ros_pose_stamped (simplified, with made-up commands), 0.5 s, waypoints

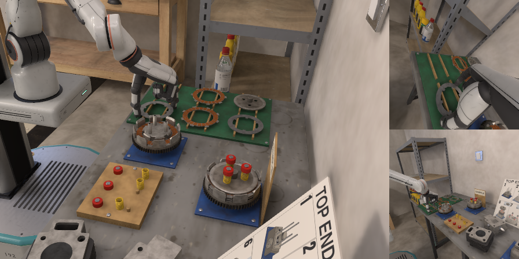R 554 -134 828, 1 -1 -100, 79 61 0, 68, tips 21 4 177, 21 125 178, 9 62 91, -14 58 81, -31 59 73. Camera 804 -1033 1374, -12 82 -56, 98 17 5
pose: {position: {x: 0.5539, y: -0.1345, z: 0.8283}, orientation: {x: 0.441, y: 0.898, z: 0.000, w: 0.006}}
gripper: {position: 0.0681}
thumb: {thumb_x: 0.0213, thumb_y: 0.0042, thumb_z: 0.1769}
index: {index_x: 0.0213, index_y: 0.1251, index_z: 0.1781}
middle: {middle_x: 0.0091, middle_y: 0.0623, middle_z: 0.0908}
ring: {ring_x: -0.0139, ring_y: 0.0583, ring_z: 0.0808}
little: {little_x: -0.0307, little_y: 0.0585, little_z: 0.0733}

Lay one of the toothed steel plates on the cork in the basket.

pose: {position: {x: 0.5541, y: -0.1345, z: 0.8349}, orientation: {x: 0.440, y: 0.898, z: 0.001, w: 0.005}}
gripper: {position: 0.0533}
thumb: {thumb_x: 0.0222, thumb_y: 0.0168, thumb_z: 0.1767}
index: {index_x: 0.0220, index_y: 0.1154, index_z: 0.1789}
middle: {middle_x: 0.0091, middle_y: 0.0633, middle_z: 0.0888}
ring: {ring_x: -0.0149, ring_y: 0.0614, ring_z: 0.0790}
little: {little_x: -0.0305, little_y: 0.0592, little_z: 0.0721}
